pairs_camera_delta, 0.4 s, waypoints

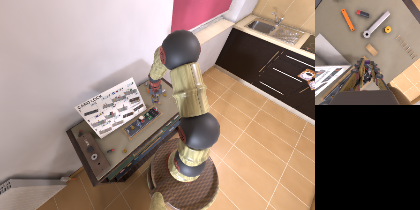R -16 -33 975, 0 54 84, 100 1 0, 19. Base. Camera 901, 0 -54 -84

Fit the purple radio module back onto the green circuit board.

position x=-33 y=+74 z=-54 rotation rx=-0.2 ry=-15.6 rz=-24.3 grip=-9 | base forward=+0 left=+0 turn_left=+0.0
